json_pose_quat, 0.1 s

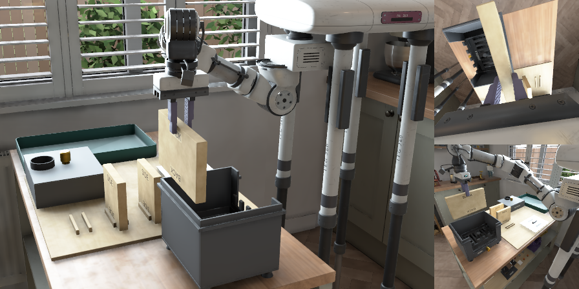R 651 371 352, 1 -5 -100, 99 10 1, 24. Base. Camera 957 1464 711, -32 -89 -33, -94 33 1
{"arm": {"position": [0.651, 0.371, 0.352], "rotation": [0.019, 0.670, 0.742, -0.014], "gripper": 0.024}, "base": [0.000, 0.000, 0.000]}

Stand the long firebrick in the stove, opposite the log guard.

{"arm": {"position": [0.635, 0.386, 0.344], "rotation": [0.018, 0.670, 0.742, -0.015], "gripper": 0.000}}
